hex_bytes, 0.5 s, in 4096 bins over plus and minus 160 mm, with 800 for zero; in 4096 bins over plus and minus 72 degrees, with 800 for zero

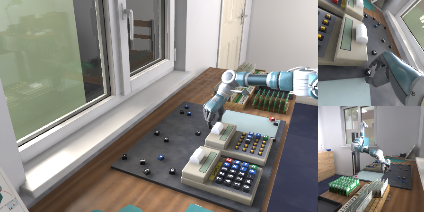R 244 629 1161, 0 100 0, -84 0 -54, 17, tips 15 24 125, 16 69 125, 6 43 74, -10 40 66, -22 39 59. Base. Camera 1413, -1 42 91, 100 1 0

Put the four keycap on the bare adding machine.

8027FE813800800800E7C7FE84C8007F47D7801800800800800800800800800800800800800
